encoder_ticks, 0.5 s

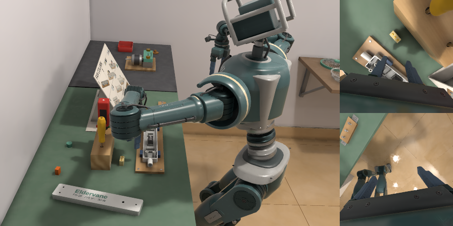R joints 137 88 -124 127 -81 99 -141, 321 -368 205, 1 0 -100, 0 -100 0, 110. L joints 87 62 -100 123 -98 80 -51, 371 243 73, 0 0 -100, 92 -39 0, 51. Torso joints 374. Base. Camera -324 1182 862, 44 -76 -49, -84 -53 8
3605,3051,637,3488,1121,3173,441,110,3039,2754,905,3444,930,2954,1463,51,374,0,0,2048

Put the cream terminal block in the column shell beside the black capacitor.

3604,3050,637,3488,1121,3173,441,110,3025,2837,898,3400,927,2930,966,51,374,0,0,2048
